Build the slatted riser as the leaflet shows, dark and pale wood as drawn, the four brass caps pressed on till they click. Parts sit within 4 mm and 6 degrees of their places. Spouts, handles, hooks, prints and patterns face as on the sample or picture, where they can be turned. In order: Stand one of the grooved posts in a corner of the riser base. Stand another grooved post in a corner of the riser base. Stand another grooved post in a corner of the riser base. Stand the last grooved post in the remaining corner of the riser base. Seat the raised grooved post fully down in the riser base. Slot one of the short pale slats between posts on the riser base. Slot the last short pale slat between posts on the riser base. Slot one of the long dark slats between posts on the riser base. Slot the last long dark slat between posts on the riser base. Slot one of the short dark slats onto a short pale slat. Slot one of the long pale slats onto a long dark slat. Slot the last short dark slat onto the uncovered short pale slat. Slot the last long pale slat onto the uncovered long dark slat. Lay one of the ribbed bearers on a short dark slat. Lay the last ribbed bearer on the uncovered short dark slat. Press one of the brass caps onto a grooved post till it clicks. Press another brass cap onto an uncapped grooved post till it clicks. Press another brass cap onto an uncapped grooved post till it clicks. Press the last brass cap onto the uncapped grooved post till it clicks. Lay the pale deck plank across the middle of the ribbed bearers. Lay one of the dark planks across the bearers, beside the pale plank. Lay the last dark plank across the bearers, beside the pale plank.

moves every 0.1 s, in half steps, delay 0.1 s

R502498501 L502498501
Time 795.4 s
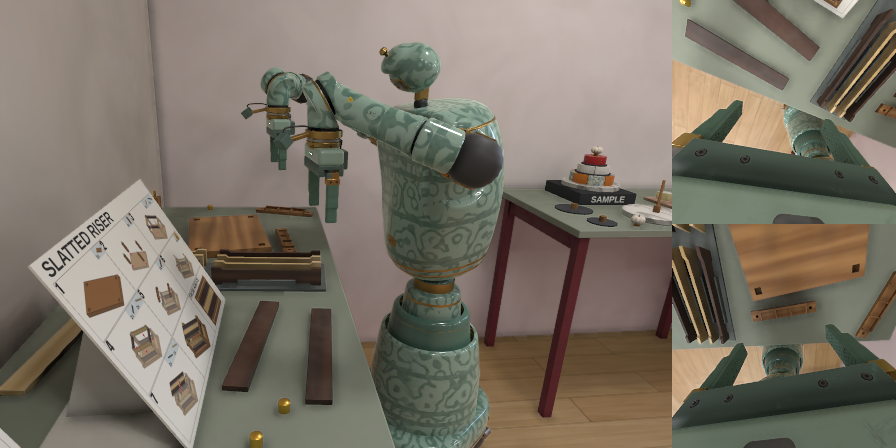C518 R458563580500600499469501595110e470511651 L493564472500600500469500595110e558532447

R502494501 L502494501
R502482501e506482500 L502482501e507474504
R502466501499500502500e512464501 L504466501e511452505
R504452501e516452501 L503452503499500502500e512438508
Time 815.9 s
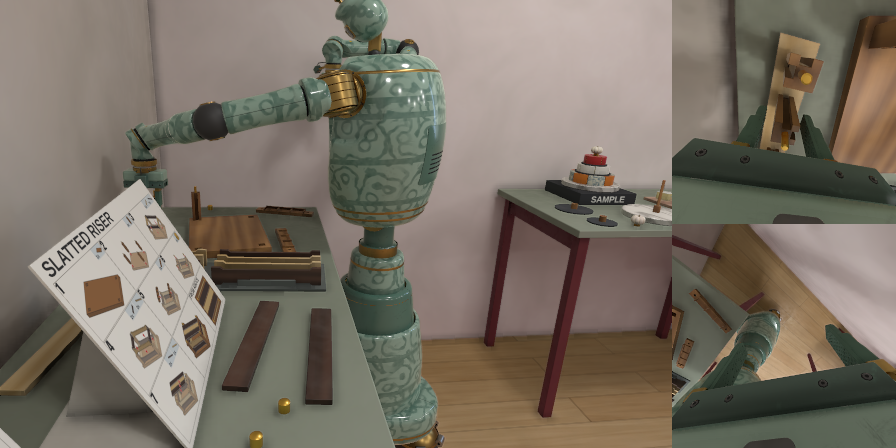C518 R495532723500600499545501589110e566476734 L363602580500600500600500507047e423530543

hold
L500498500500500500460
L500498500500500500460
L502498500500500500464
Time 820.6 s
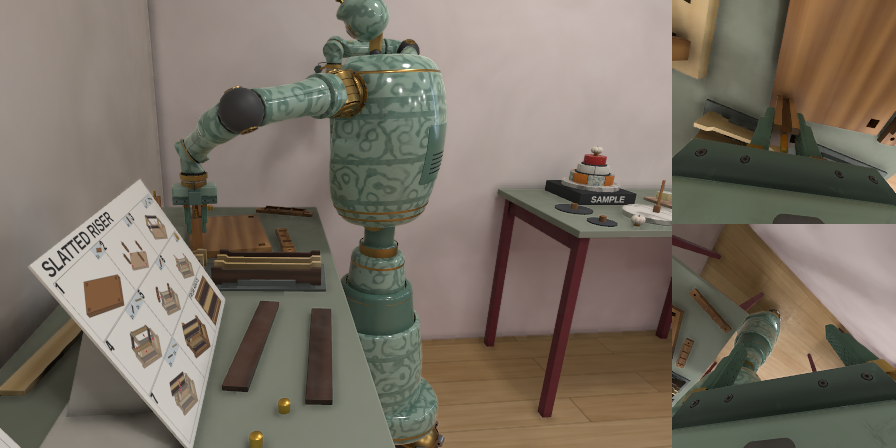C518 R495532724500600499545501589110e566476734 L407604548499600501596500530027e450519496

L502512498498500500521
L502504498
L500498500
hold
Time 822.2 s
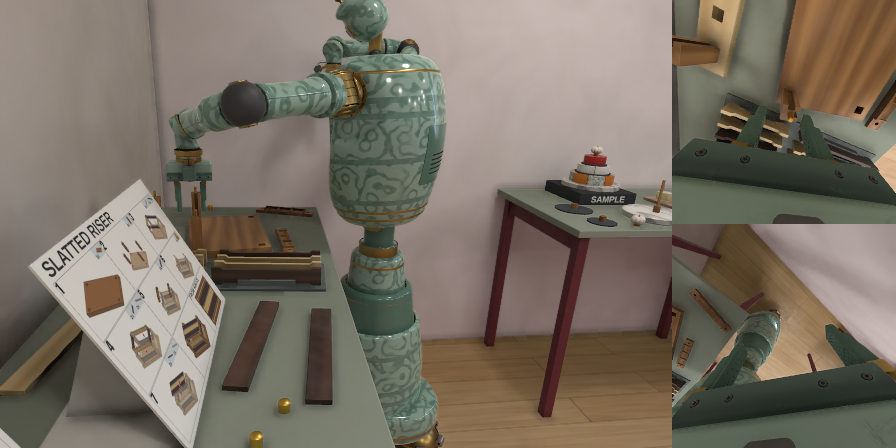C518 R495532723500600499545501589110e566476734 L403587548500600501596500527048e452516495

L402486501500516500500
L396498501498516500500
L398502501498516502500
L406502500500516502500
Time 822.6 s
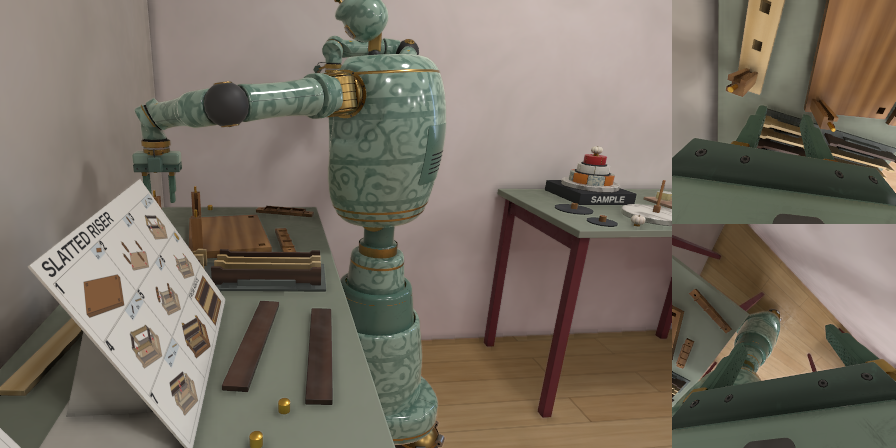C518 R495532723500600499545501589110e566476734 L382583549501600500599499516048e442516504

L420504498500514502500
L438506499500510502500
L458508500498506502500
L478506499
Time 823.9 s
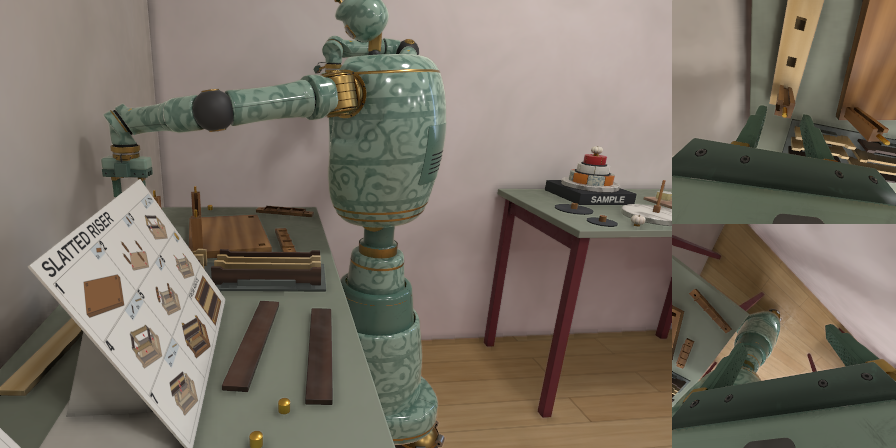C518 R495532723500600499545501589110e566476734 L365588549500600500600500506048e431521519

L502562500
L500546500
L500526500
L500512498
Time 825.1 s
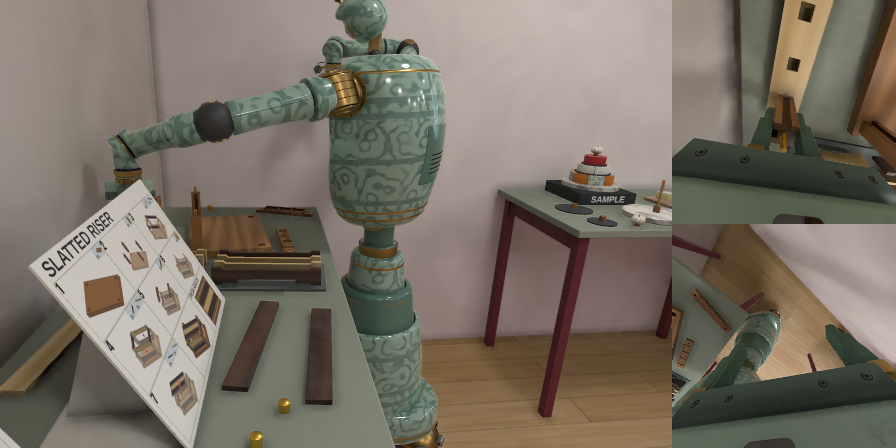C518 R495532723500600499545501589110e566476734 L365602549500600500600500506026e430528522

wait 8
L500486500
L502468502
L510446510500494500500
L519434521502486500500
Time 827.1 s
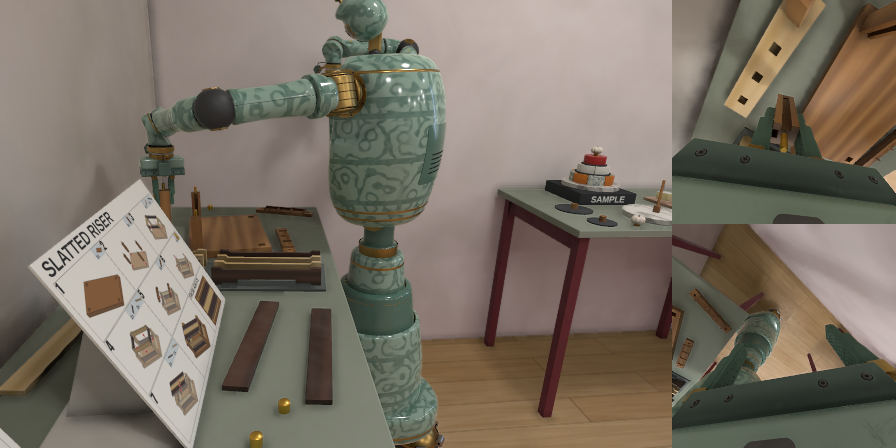C518 R495532723500600499545501589110e566476734 L381589569499600500586501550026e432520517

L547498556502462500500
L547496556500462500500
L547496556500462498500
L547496556502462498500
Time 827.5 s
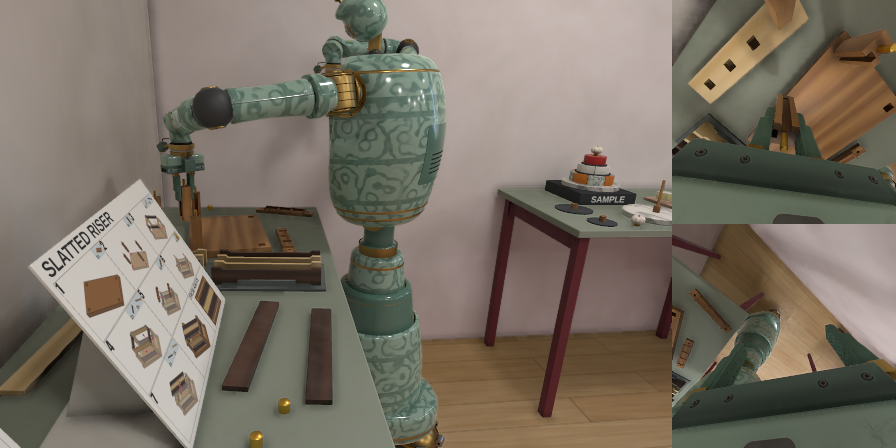C518 R495532723500600499545501589110e566476734 L392589581499600500569501572026e430520520

L549498556502460500500
L547498556500460500500e485492529
L547496556500462498500e482488535
L547496556500462498500
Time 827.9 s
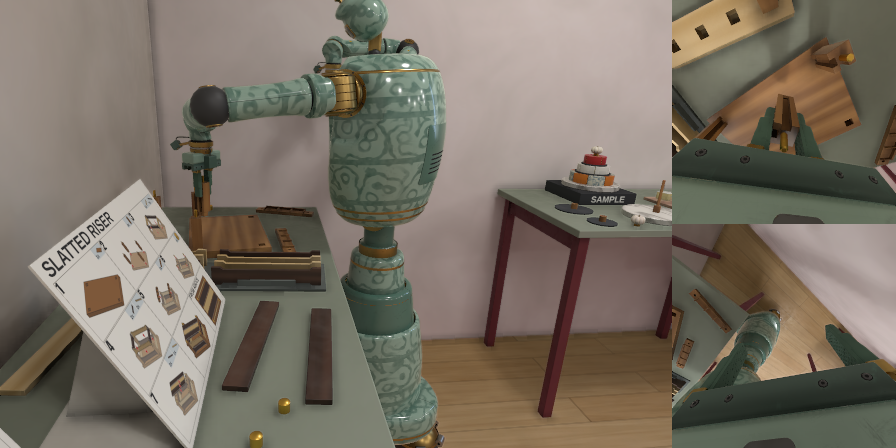C518 R495532723500600499545501589110e566476734 L402589593499600500545500589026e427519526

L547496556500462500500
L547496554500462500500
L547496554502462500500
L549498556502462500500
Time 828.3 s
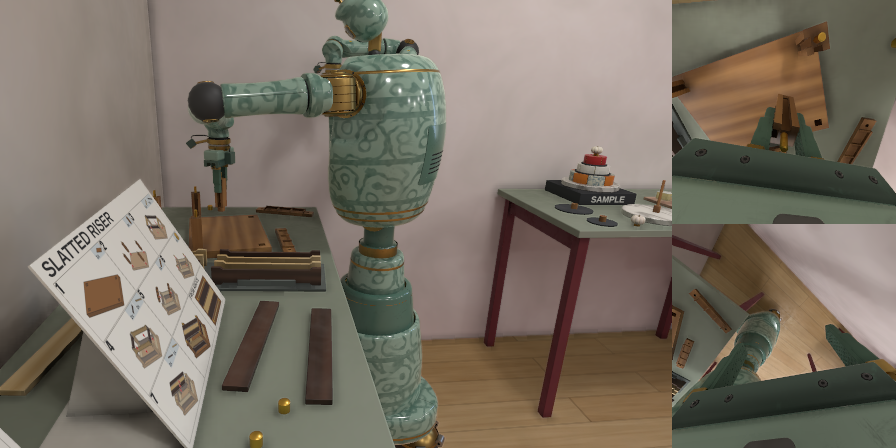C518 R495532723500600499545501589110e566476734 L412588605499600500519500598026e423517535

L547498556502460500500
L545496556500462498500
L544498550500466498500
L540498546500468500500
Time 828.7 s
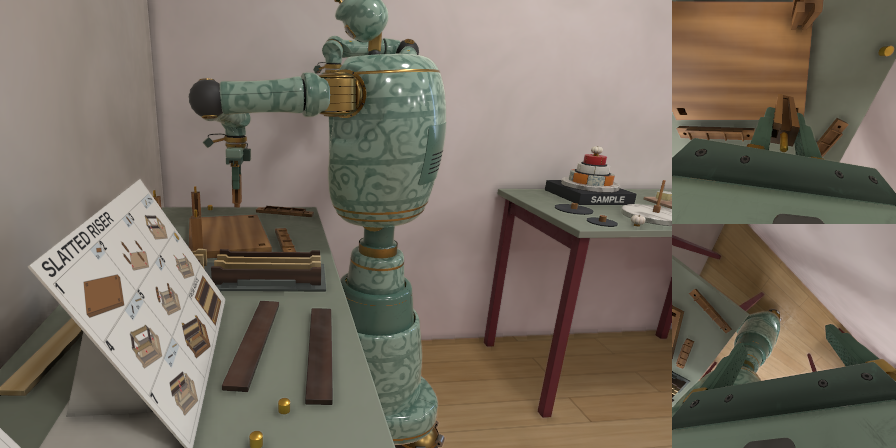C518 R495532723500600499545501589110e566476734 L422588617499600500490500600026e421516546

L530500533502476500500
L521504523502484500500
L512506511500492500500
L504504504
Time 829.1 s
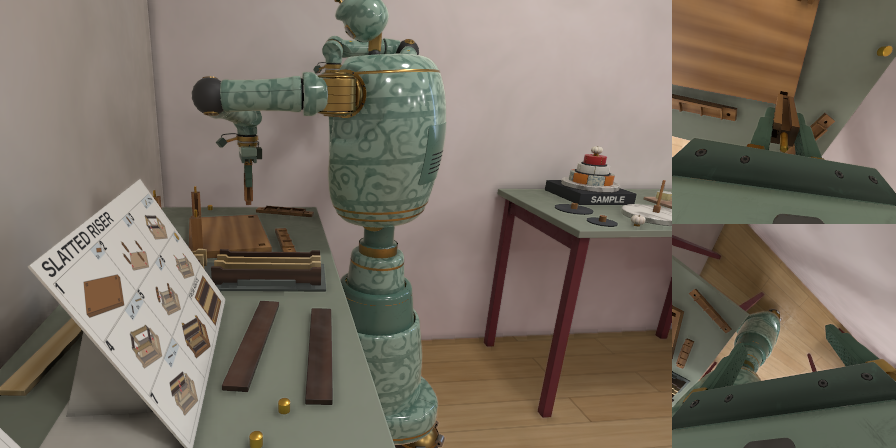C518 R495532724500600499545501589110e566476734 L429588625499600501472499596026e420515555

hold
hold
hold
hold
L502512498
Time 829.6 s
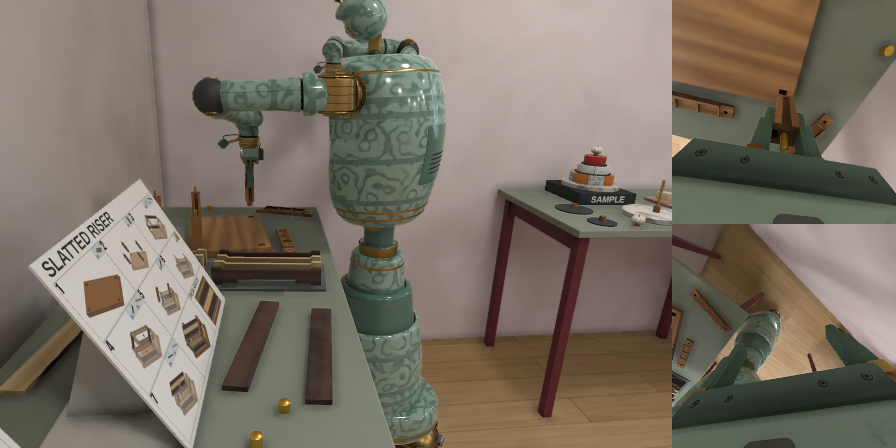C518 R495532723500600499545501589110e566476734 L429589626499600500471500596026e420516556

L502526498
L502538498
L502544498
L502540498
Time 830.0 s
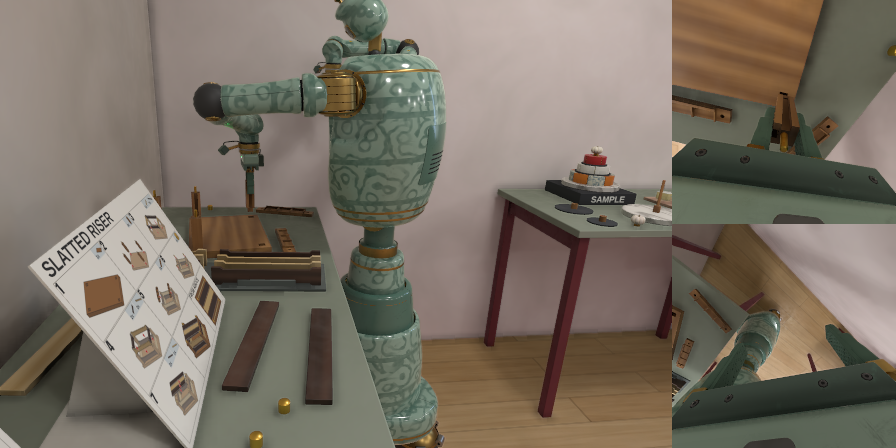C518 R495532723500600499545501589110e566476734 L429595625499600500471500596026e420519556

L502530498
L502524500
L502532500
L500542498
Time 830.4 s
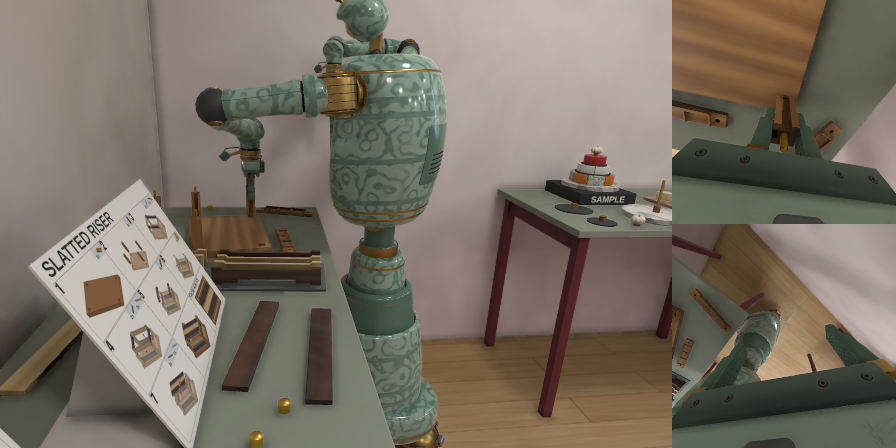C518 R495532723500600499545501589110e566476734 L430599625498600500471500596027e420522557

L498546498
L496538498
L498530498
hold
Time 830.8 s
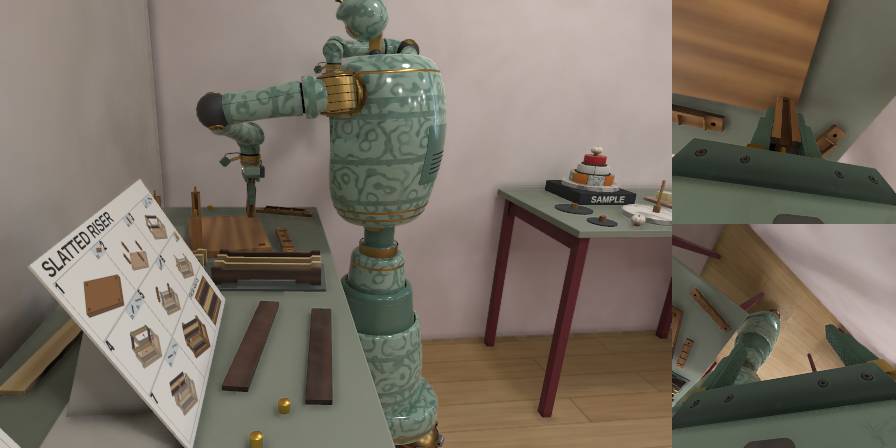C518 R495532723500600499545501589110e566476734 L430603626499600500471500596027e421525557

hold
hold
L500512498
L500504500
L500502500
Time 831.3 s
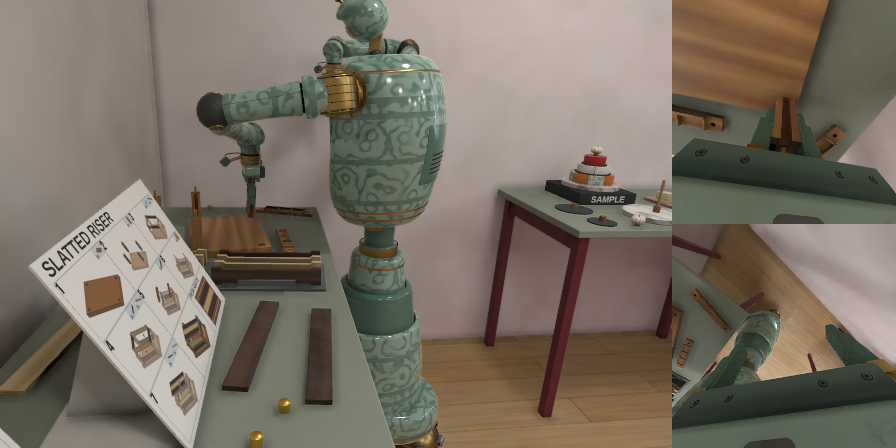C518 R495532723500600499545501589110e566476734 L430603626499600500471500596027e421525557

hold
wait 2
L500500500
hold
hold
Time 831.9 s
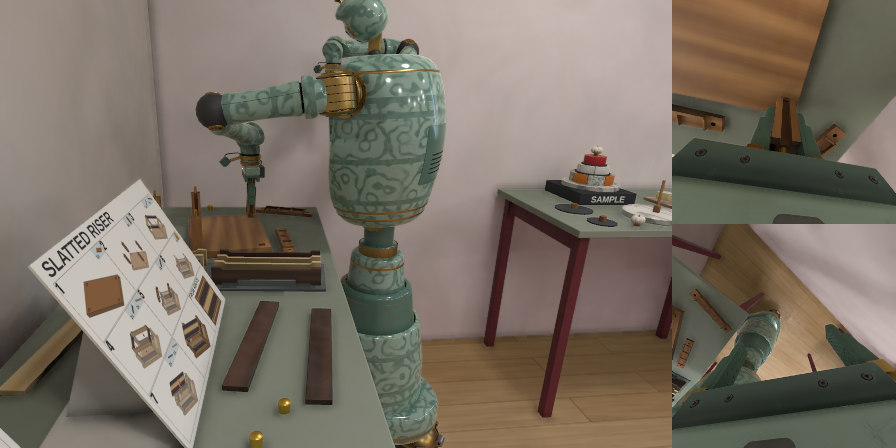C518 R495532723500600499545501589110e566476734 L430603626499600500471500596027e421525557

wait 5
L500498500500500500513
hold
L500500500
hold
hold
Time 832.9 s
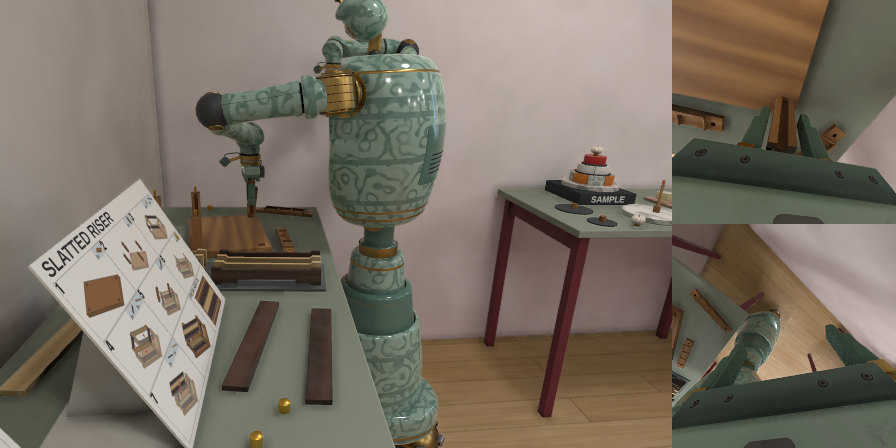C518 R495532723500600499545501589110e566476734 L430603626499600500471500596040e421525557

L502490500
L500476500
L498454500
L498432498500500498500
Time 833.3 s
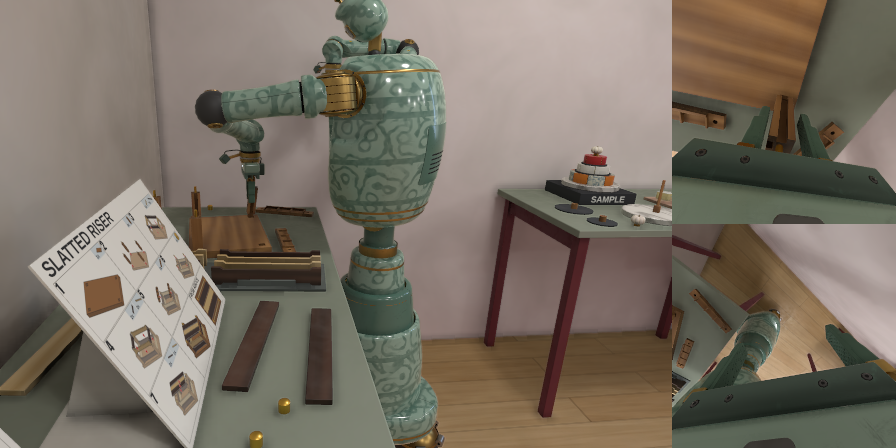C518 R495532723500600499545501589110e566476734 L430600626499600500471500596040e421523557

L498428498
L500442498
L500464500
L500484500500500500460
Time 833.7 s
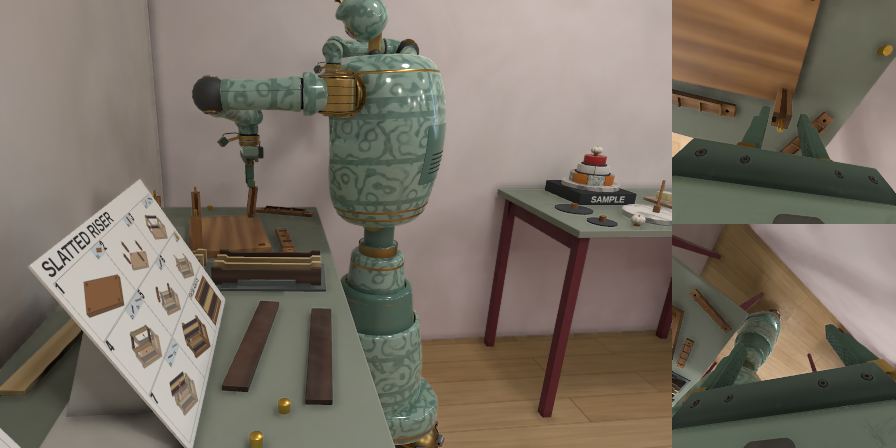C518 R495532723500600499545501589110e566476734 L430586625500600500471500596040e420515555

L500494500
hold
L500506500
L500518500
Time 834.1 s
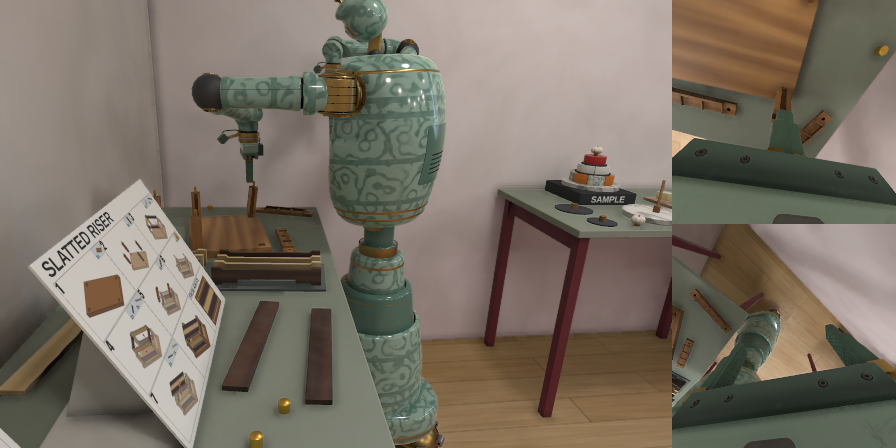C518 R495532723500600499545501589110e566476734 L429585625500600500471499596000e420513555

L502524498
L502526498
L502522500
L500520498
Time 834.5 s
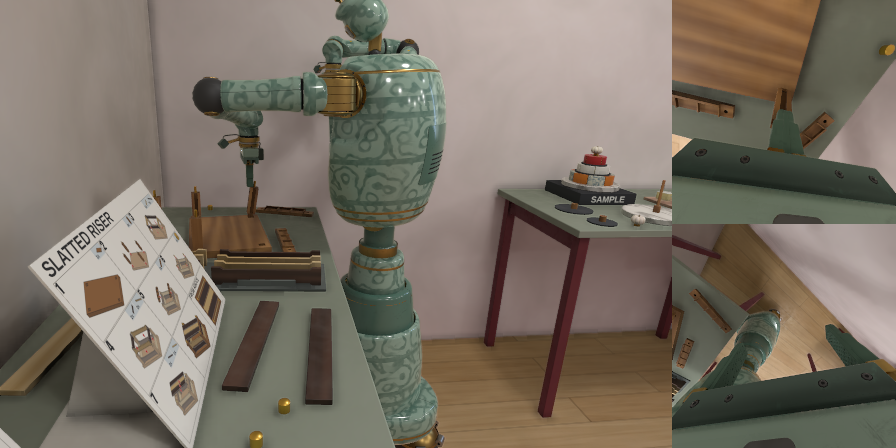C518 R495532723500600499545501589110e566476734 L430589626500600501471499596000e420515555

L496522498
hold
hold
L496520496
L496508496
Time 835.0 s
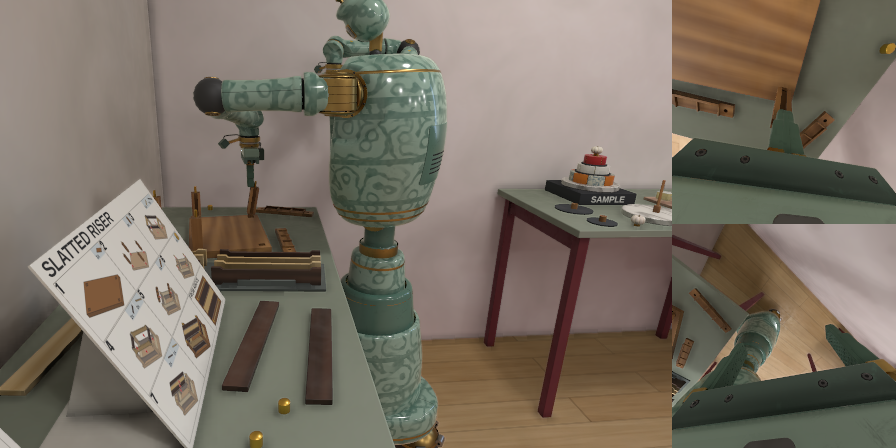C518 R495532723500600499545501589110e566476734 L430589626500600501471499596000e420516556

L494490496
L482460491
L467436484500502500500
L441450473500506500500
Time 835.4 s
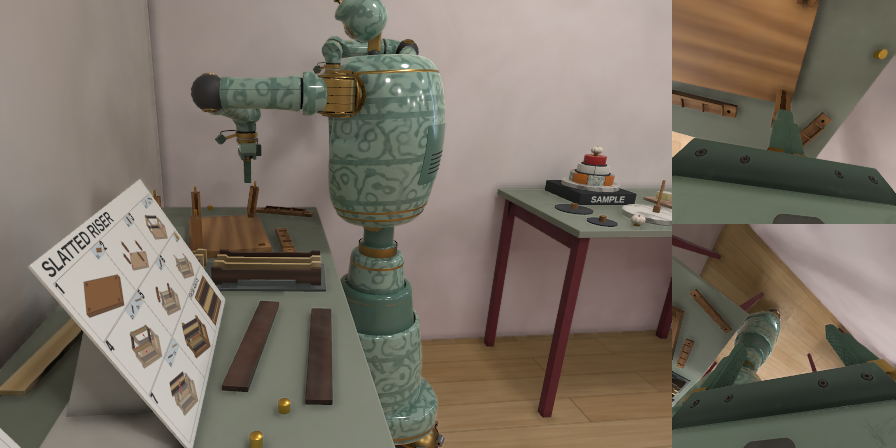C518 R494532724500600499545501589110e566476734 L427584625500600500471500596000e420513554

L418480462500508500500
L406500457500510500500
L402506455500510502540
L404508457500510502540
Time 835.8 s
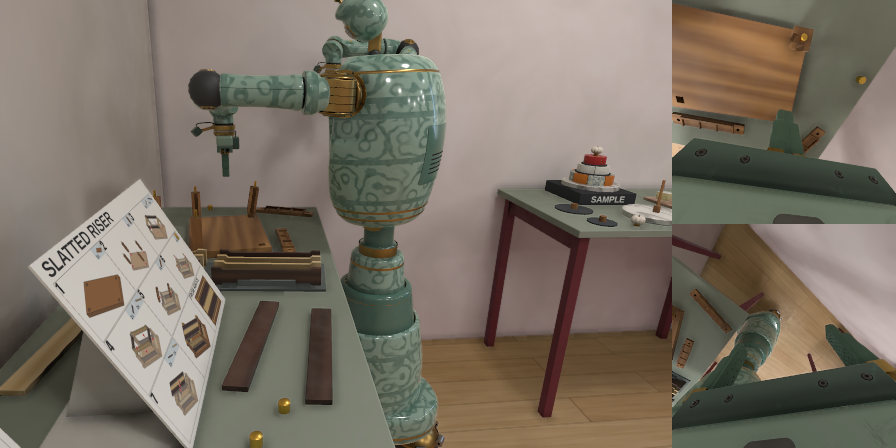C518 R494532723500600499545501589110e566476734 L410579617501600501477500597000e421511546

L404508457498510502533
L402508455498508502500
L402508457500508502500
L402508457500510500500
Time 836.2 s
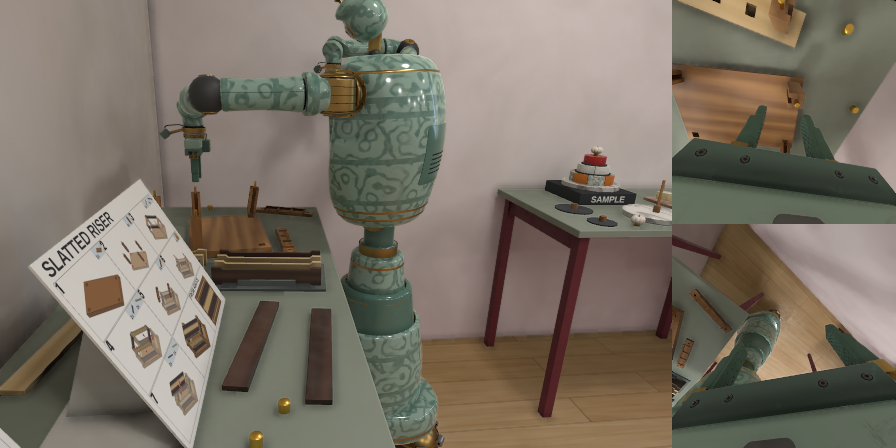C518 R495532723500600499545501589110e566476734 L389581607500600500484500599048e421514543

L406508457500510502500
L412508460500508502500
L422508466500508502500
L443510475
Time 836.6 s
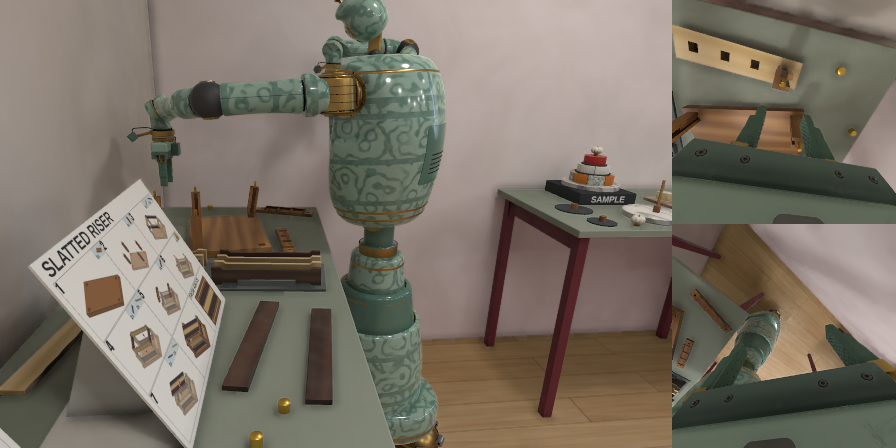C518 R495532723500600499545501589110e566476734 L369583599501600501491499600048e421517547

L463508484498504502500
L480506493
L492504500
L498502500
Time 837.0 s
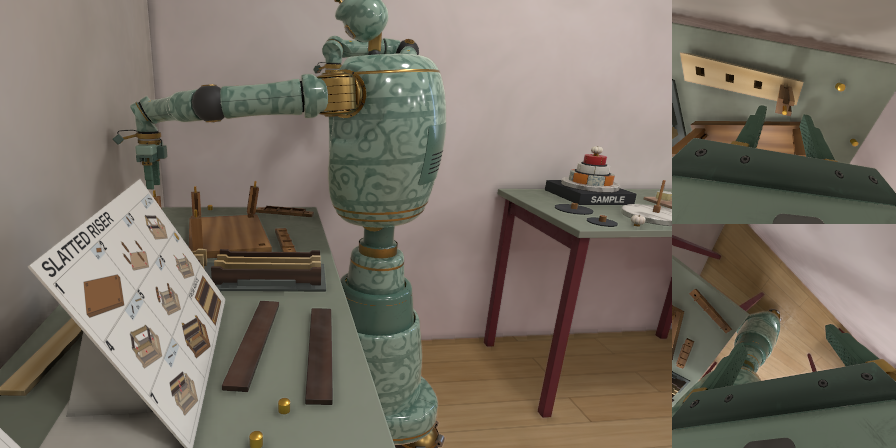C518 R495532723500600499545501589110e566476734 L362585596500600500493500600048e420520553

hold
hold
L500516502
L500534502502500500500
L502554502
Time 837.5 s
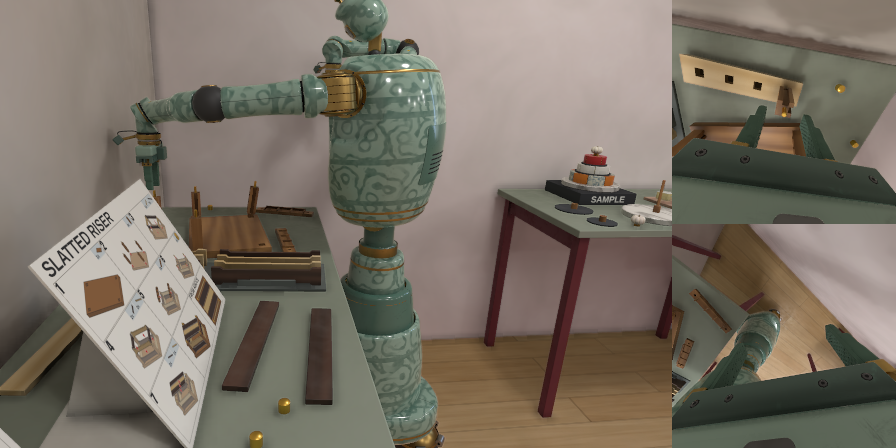C518 R495532723500600499545501589110e566476734 L362586596500600500493500600048e420520554

L502566500
L500562500
L500546500500500502500
L502526500
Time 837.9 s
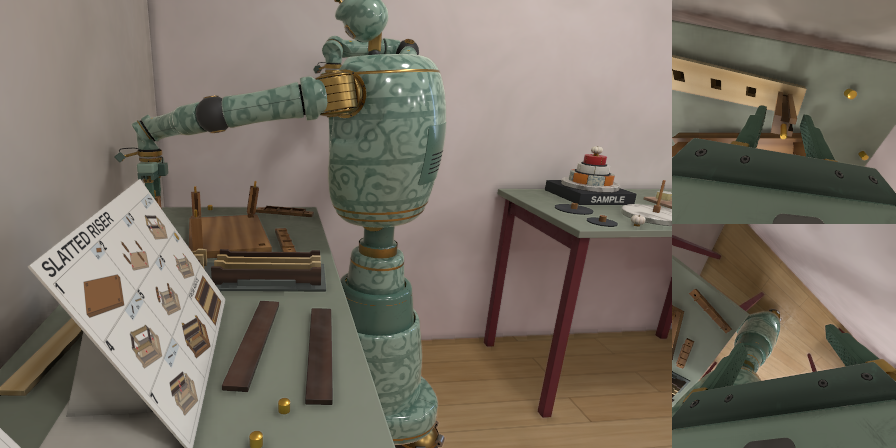C518 R495532723500600499545501589110e566476734 L362599596500600501493499600048e421527557

L502512500
hold
hold
L500498500500500500460
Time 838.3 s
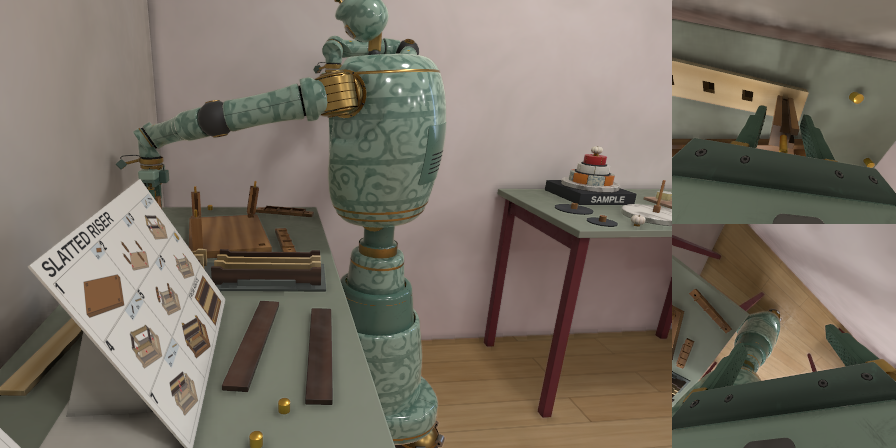C518 R495532723500600499545501589110e566476734 L362603596500600501493499600048e422529558

L500498500500500500460
L500498500500500500460
hold
hold
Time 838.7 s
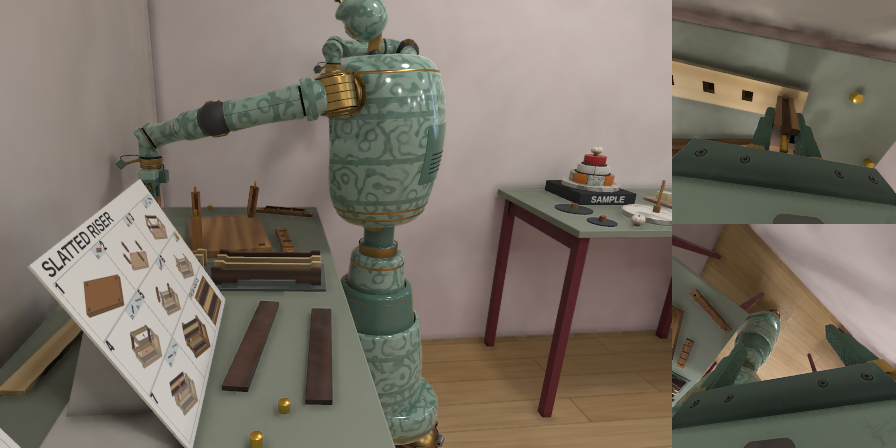C518 R495532723500600499545501589110e566476734 L362603596500600501493499600026e422529559

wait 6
L502496498
hold
hold
L500500500
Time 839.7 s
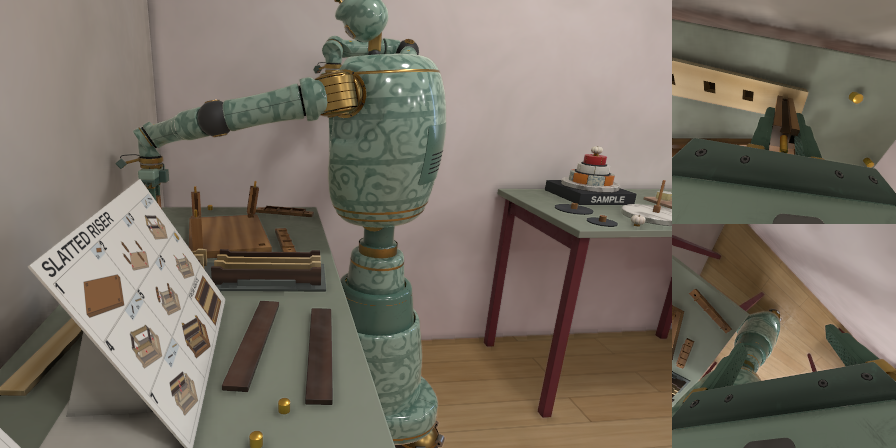C518 R495532723500600499545501589110e566476734 L362602596500600501493499600026e422529558

L500498500
L502482500
L504464500
L520444503500502500500
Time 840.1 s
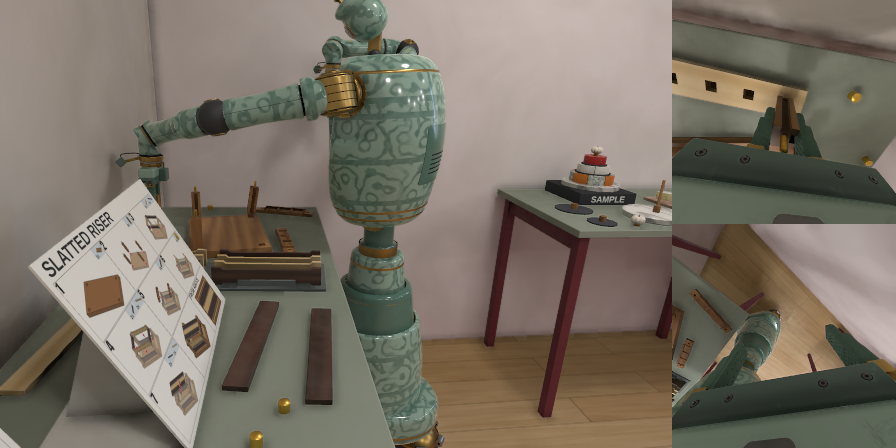C518 R495532723500600499545501589110e566476734 L362600596500600501493499600026e422529558

L544432506500504500500
L576444510500508500500e504460424
L604470511502510498500e508470426
L615486514502510496500
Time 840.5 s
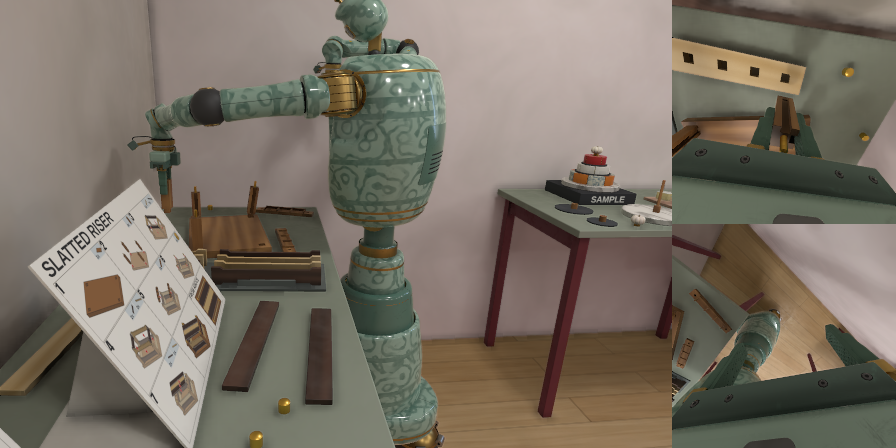C518 R495532723500600499545501589110e566476734 L373589598498600500497500600026e421521545

L617488516500510496500
L619488516500510498500
L619488516500510498500
L615488514500510498500
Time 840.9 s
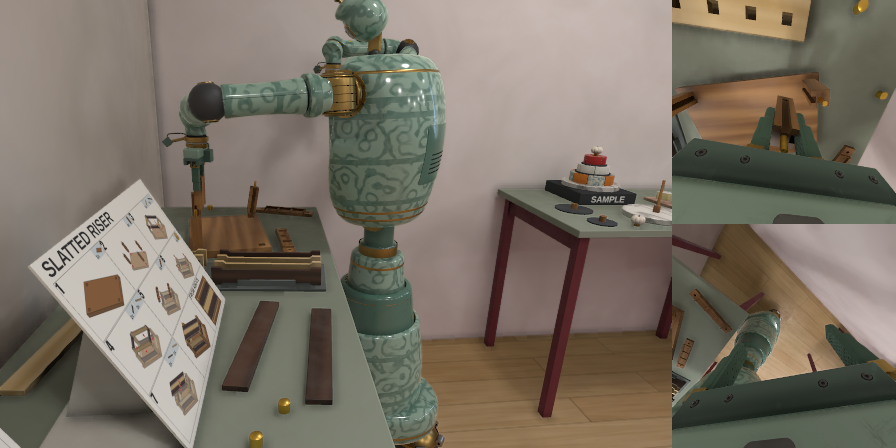C518 R495532723500600499545501589110e566476734 L398586601499600501505499600026e424518534

L615490514500510498500
L609490513500510498500
L600492513500510498500
L580496510500508498500
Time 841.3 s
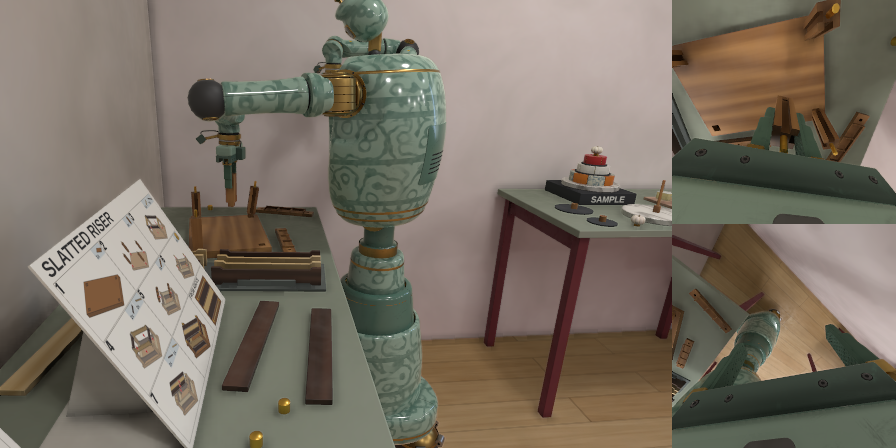C518 R495532723500600499545501589110e566476734 L421584604499600501512499599026e425516531

L558500507500506498500
L532504504
L514504503
hold
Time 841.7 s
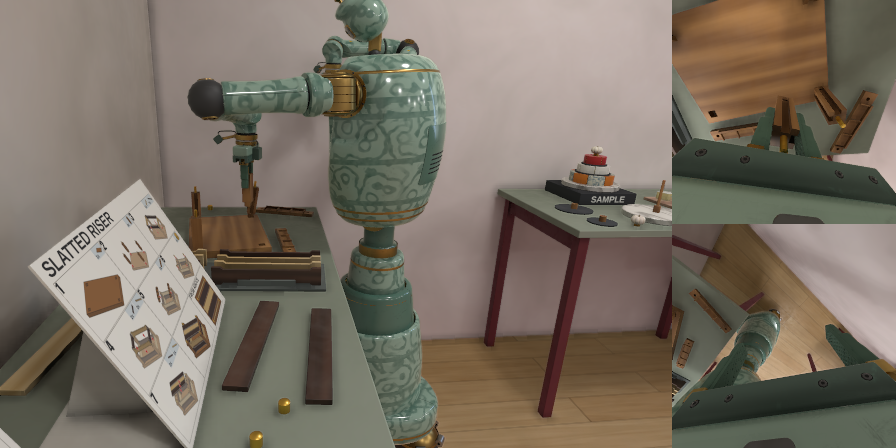C518 R495532723500600499545501589110e566476734 L431585605499600501516499599026e424516533

L502500500
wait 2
B500500501
B499500508
B498499521
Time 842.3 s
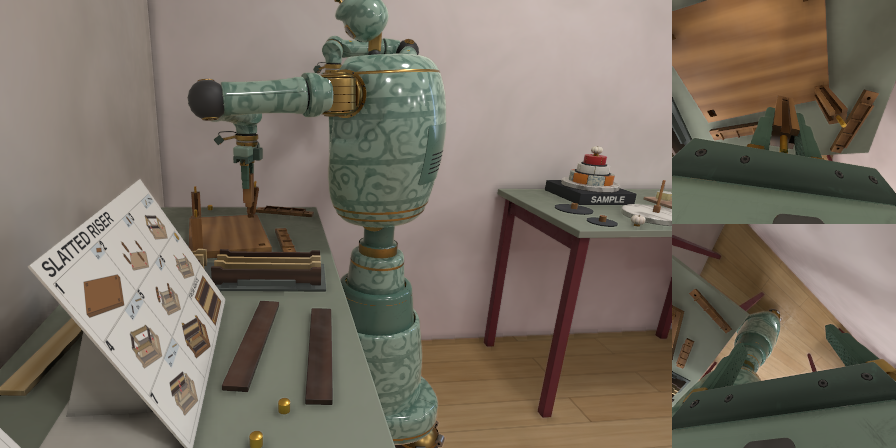C518 R494532723500600499545501589110e566476734 L432585605499600501515499599026e424516533

B497498537
B496497551
B495497561
B494497567
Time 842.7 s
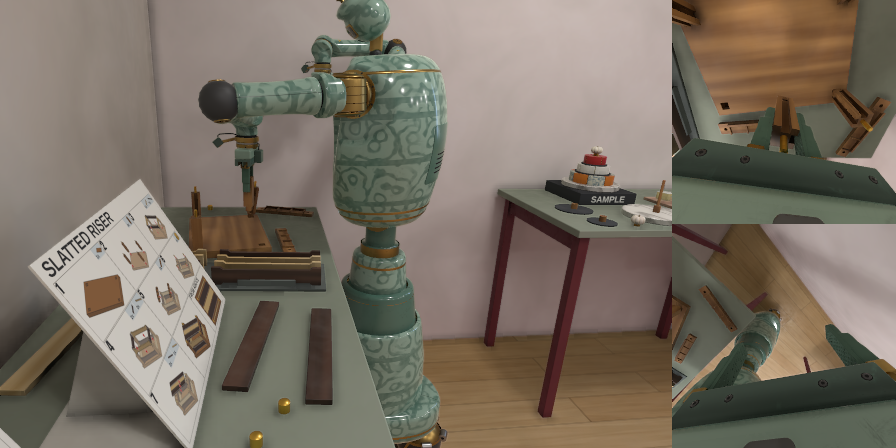C518 R482532718500600499534501594110e554476737 L434585592499600501503499600026e433516522

B494497571
B494496571
B494496568
B494497559
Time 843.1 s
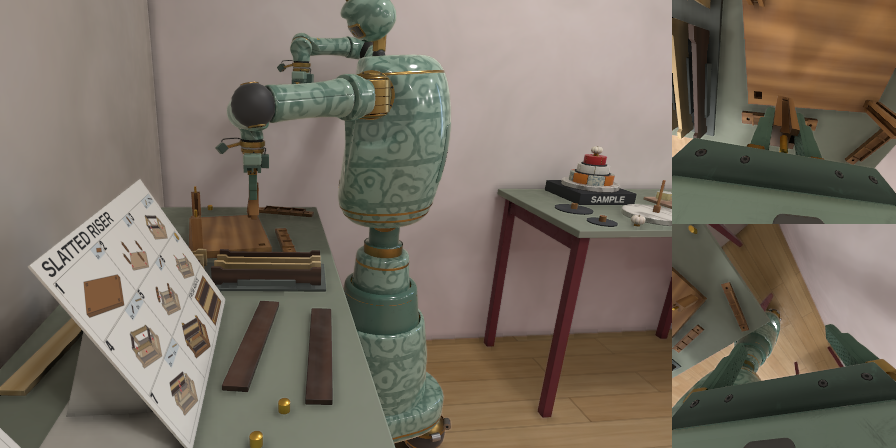C518 R463532704500600499513501599110e530476738 L442585571499600501482499598026e456516503

B496498549
B497499535
B498499520
hold
